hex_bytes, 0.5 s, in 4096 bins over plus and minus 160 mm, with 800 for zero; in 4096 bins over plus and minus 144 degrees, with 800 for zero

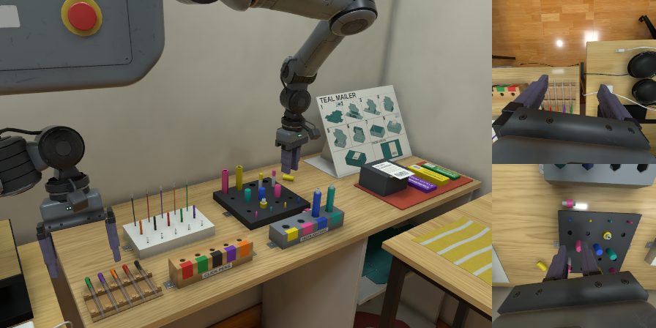R 142 493 1103, -1 100 0, -69 -1 -72, 26. L -275 454 588, 15 97 -19, -93 7 -37, 94. Base. Camera 624, 1 40 92, 100 -2 0

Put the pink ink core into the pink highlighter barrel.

46066A8F48028025B5B81800800800800800800000800800800
